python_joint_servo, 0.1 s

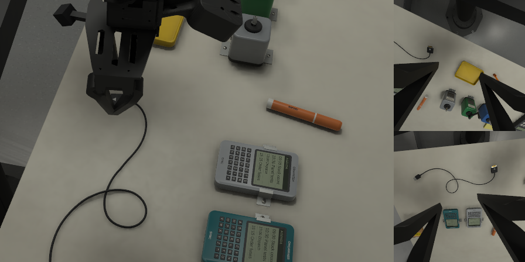R joints 38 16 81 0 86 34, 397 -208 996, -4 -2 -100, -6 100 -2, 58. L joints 55 30 62 2 87 57, 344 56 973, -2 -2 -100, -4 100 -2, 66. Camera 458 -576 1448, 5 57 -82, 99 4 9
right.servo_j([0.658, 0.271, 1.413, 0.006, 1.501, 0.593])
right.gripper.move(0.058)
left.servo_j([0.957, 0.525, 1.088, 0.033, 1.526, 0.999])
left.gripper.move(0.066)

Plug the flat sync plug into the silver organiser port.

right.servo_j([0.716, 0.428, 1.265, 0.050, 1.534, 0.636])
